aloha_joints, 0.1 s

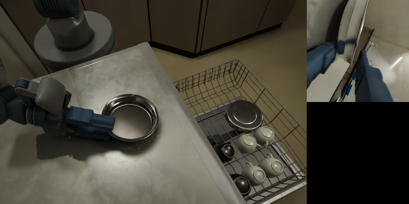R joints 22 31 117 88 74 -60, 587 32 705, 47 85 -25, 8 24 97, 38. Torso joints 18. Camera 857 65 1142, -54 16 -83, 38 92 -7
[0.384, 0.544, 2.047, 1.537, 1.297, -1.053, 0.42, 0.018]

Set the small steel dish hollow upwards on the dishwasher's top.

[0.366, 0.502, 2.039, 1.493, 1.228, -0.988, 0.56, 0.018]
